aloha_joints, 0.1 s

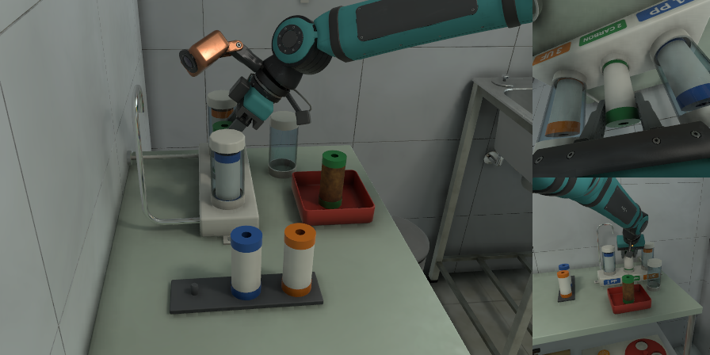R joints -18 12 100 28 37 -44, 819 316 116, 44 44 -79, -70 71 0, 43. Camera 157 878 536, 60 -62 -50, -71 -71 3
[-0.320, 0.205, 1.738, 0.482, 0.639, -0.771, 0.39]

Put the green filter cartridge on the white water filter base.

[-0.320, 0.206, 1.744, 0.485, 0.633, -0.775, 0.30]
